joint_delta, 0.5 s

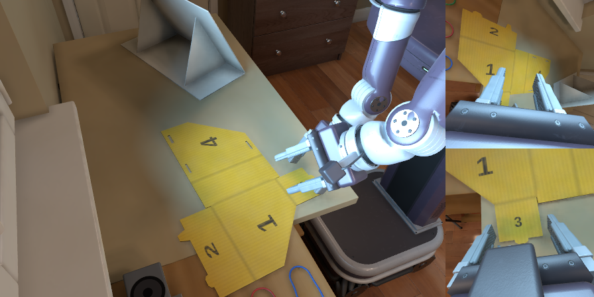R joints -47 46 34 86 60 -26 -22, 444 99 33, 56 6 -82, 11 -99 1, 94. L joints 17 30 24 90 -105 -39 -67, 571 204 211, 49 -48 -72, 5 -82 57, 50. Torso joints 705. Base. Camera 836 564 729, -25 -64 -73, -93 36 0

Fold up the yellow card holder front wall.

R498533499472497500506500 L500501499499499500501500 B500500500
